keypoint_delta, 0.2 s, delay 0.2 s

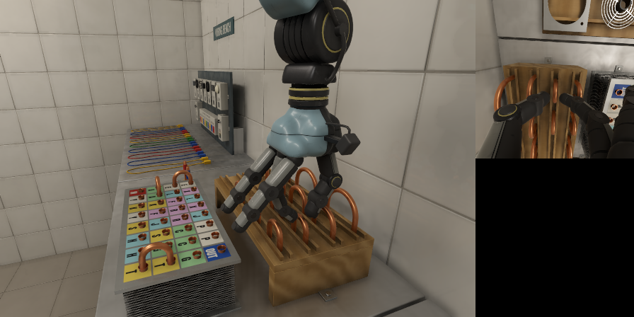R 107 236 417, 0 100 -1, -94 0 -33, 17, tips 0 -21 176, 30 124 157, 0 19 178, -30 124 157. Camera 382, -1 32 95, 100 2 0

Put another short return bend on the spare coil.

R500510500505501501496501498t500500500i500499500m500500500r500499500
